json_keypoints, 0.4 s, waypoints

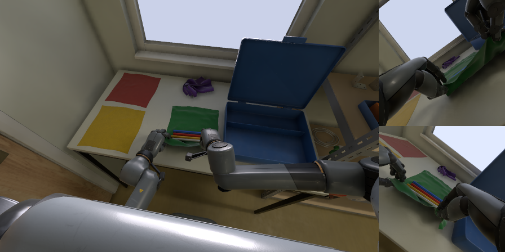R 434 9 876, 10 12 -99, 98 13 12, 0, tips 15 42 123, 24 49 124, 6 50 126, -13 47 121. L 447 175 843, 57 -13 -81, -81 9 -58, 7, tips 17 -35 124, 25 -60 125, 6 -58 125, -13 -55 121. Base. Head 10 56. Camera 120 12 1476, 55 10 -83, 17 -99 0
{"right": {"points": [422.4, -5.7, 994.3, 424.5, 7.6, 874.6, 444.2, 10.2, 876.9], "thumb": [14.9, 41.8, 123.3], "index": [23.6, 48.7, 124.3], "middle": [5.6, 50.0, 125.8], "ring": [-12.6, 47.2, 120.5]}, "left": {"points": [379.1, 190.9, 940.7, 436.3, 176.5, 835.3, 458.4, 174.2, 851.1], "thumb": [17.1, -35.0, 123.8], "index": [24.6, -59.7, 124.6], "middle": [5.6, -57.8, 124.6], "ring": [-13.3, -55.1, 121.1]}, "base": [0.0, 0.0, 0.000], "head": [0.173, 0.978]}

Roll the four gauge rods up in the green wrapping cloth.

{"right": {"points": [422.2, -5.6, 994.6, 424.3, 7.7, 874.9, 444.0, 10.2, 877.2], "thumb": [20.1, 67.8, 111.4], "index": [22.7, 32.3, 116.9], "middle": [5.6, 40.1, 120.9], "ring": [-12.1, 47.2, 120.5]}, "left": {"points": [375.4, 192.3, 939.1, 435.6, 176.5, 836.0, 451.7, 174.7, 847.6], "thumb": [17.1, -42.8, 123.9], "index": [23.9, -52.0, 124.7], "middle": [5.6, -49.9, 124.7], "ring": [-13.0, -47.1, 121.4]}}
